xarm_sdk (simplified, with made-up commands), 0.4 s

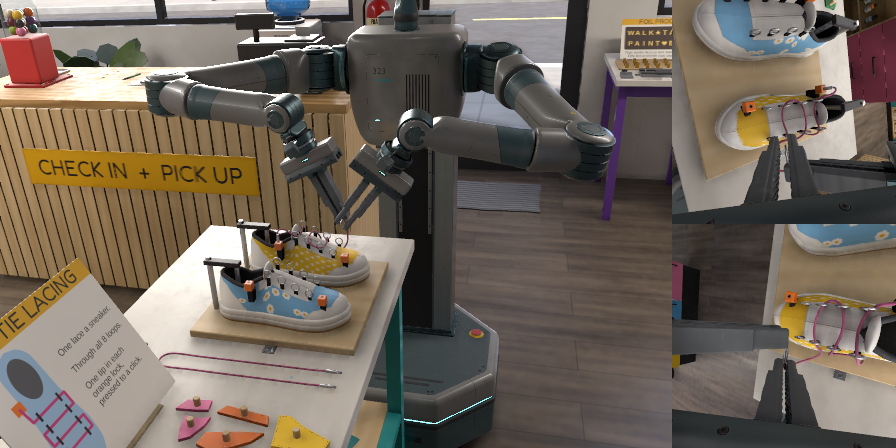R 499 -73 959, -1 44 -90, 1 -90 -44, 5. L 542 -55 965, 5 -60 -80, 1 -80 60, 12. Base. Camera 1765 306 1574, -86 -27 -43, -27 96 -6
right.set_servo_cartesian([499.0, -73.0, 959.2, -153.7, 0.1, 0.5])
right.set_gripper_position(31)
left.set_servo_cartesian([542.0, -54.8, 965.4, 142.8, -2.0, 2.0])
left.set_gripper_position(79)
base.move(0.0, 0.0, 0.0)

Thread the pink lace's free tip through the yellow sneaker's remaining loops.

right.set_servo_cartesian([491.5, -76.1, 923.1, -153.9, -2.6, 3.9])
right.set_gripper_position(0)
left.set_servo_cartesian([554.7, -45.8, 944.7, 143.0, -0.1, 0.2])
